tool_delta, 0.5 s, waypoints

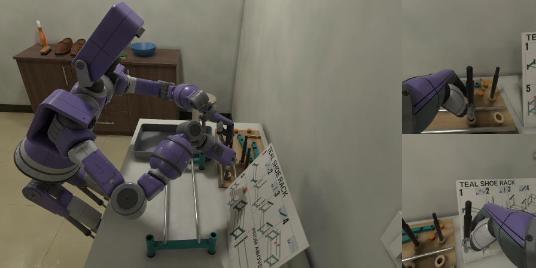R 131 655 797, 26 87 43, 86 -1 -51, 2, tips 15 35 125, 16 61 126, 6 44 66, -10 41 58. L 144 692 978, 13 87 -48, -97 0 -25, 3, tips 15 -35 125, 15 -61 126, 7 -44 66, -10 -42 58. Base. Camera 830, 2 56 83, 100 -4 0

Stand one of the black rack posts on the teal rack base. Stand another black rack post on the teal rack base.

R407538418477499537498t501510497i502490497m500501497r500501498 L516552462500500500497t501490497i502510497m500500497r500499498 B499500500
